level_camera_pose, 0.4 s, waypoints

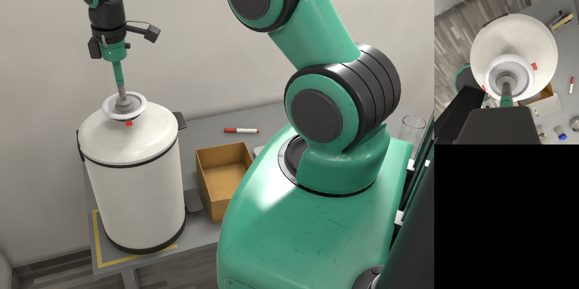R -220 532 781, -1 100 5, 5 -5 100, 0. Camera 982, -1 64 77, 100 1 0
R445633445499600505505495600000

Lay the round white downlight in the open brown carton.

R459631453499600504505496600000
